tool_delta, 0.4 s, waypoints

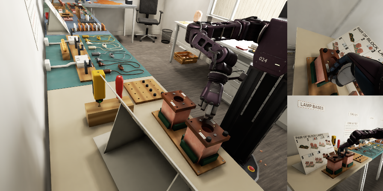R 270 378 456, 0 100 0, -41 0 -91, 11, tips 13 27 104, 20 49 106, 5 54 105, -8 35 50, -18 34 46. Base. Camera 519, 6 57 82, 99 -10 0

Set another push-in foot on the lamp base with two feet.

R500500500500500500498t500501500i500498500m500500500r500500500l500500500 B500500500
